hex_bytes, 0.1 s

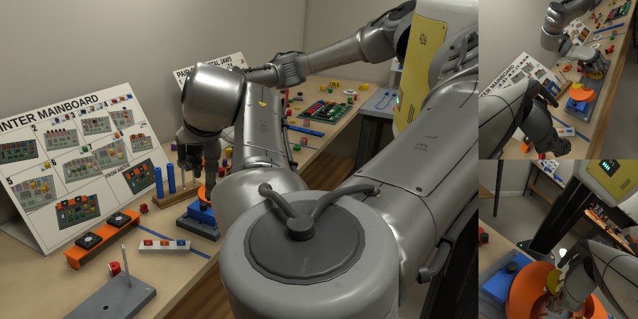R 28 468 833, 1 100 -1, 86 -1 -50, 41, tips 12 11 134, 16 90 136, 7 47 79, -11 43 71. L -70 350 601, 0 100 0, 41 0 -91, 47, tips 12 -7 134, 17 -94 135, 7 -47 80, -11 -44 71. Base. Camera 533, 0 45 89, 100 0 0

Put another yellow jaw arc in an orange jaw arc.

8147F67818008018489AE8008008008008008008008008008008008008008008008008008008C1800800800800800800800800800800800800800800800
